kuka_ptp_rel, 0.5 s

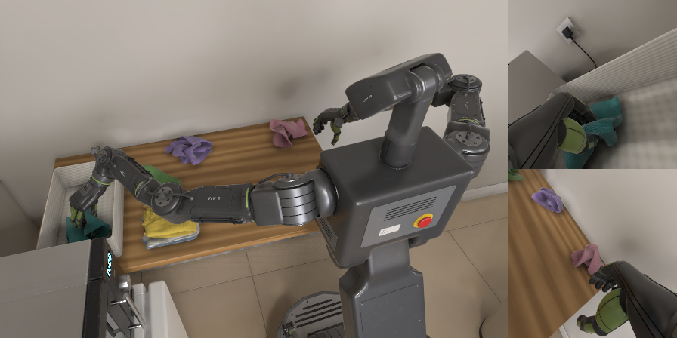R joints 87 43 -93 126 47 -67 66, 448 -68 1019, 8 3 -100, 90 43 8, 57, tips 15 11 124, 21 83 126, 4 83 126, -12 83 122, -28 85 109. L joints 56 58 -41 37 18 -84 88, 414 764 949, -6 15 -99, 37 -91 -16, 6, tips 7 -35 124, 21 -54 125, 4 -58 126, -12 -78 122, -27 -83 109. Torso joints 478. Base. Camera -444 442 1863, 68 -19 -71, -29 -95 -3

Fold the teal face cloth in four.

R: PTP_REL {A1 0.08, A2 -0.04, A3 0.05, A4 -0.04, A5 0.14, A6 -0.04, A7 -0.05}
L: PTP_REL {A1 1.10, A2 -0.05, A3 -1.97, A4 -0.98, A5 3.12, A6 1.29, A7 -1.07}
L: GRIP(0.1)
